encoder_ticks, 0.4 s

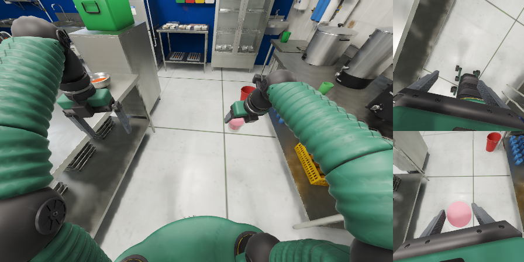R joints -5 -9 -12 102 2 56 -8, 490 -243 227, 50 0 -86, 0 -100 0, 74. L joints 3 13 -3 61 1 106 -6, 451 233 277, 0 0 -100, 0 -100 0, 110. Torso joints 475. Base. Head -9 48. Camera 111 -12 610, 66 -11 -75, -16 -99 0
1990,1948,1909,3209,2075,2690,1957,74,2078,2193,2009,2744,2057,3256,1983,110,475,0,0,2048,1945,2595

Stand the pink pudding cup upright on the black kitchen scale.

1990,1946,1909,3210,2075,2690,1957,72,2077,2191,2009,2745,2057,3255,1983,110,475,20,0,2052,1945,2595
